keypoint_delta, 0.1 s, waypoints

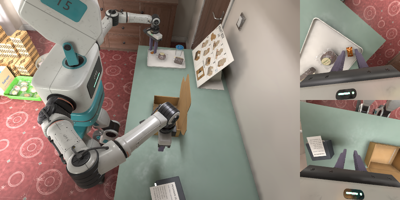R 91 764 343, 0 100 0, 5 0 100, 30. L 72 897 1225, 0 100 0, -66 0 75, 40. Base. Camera 927, 4 78 62, 100 -5 0

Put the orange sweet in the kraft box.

R500500500 L500511501498499503504499496 B499500500
